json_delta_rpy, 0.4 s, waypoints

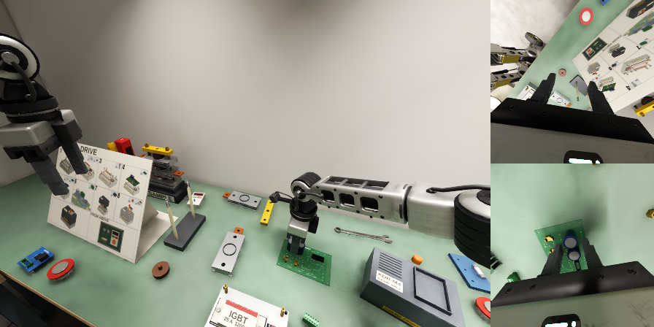R 527 -59 35, 0 0 -100, 97 -24 0, 38. L 371 420 311, 0 0 -100, 92 38 0, 62. Base. Camera 129 17 524, 85 17 -50, 19 -98 0

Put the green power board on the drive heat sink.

{"right": {"position": {"x": 0.1, "y": 0.2, "z": -14.6}, "rotation": {"roll": 0.0, "pitch": -0.1, "yaw": 0.0}}, "left": {"rotation": {"roll": 0.0, "pitch": -0.1, "yaw": 0.0}}, "base": {"forward": -0.1, "left": 0.0, "turn_left": 0.0}}
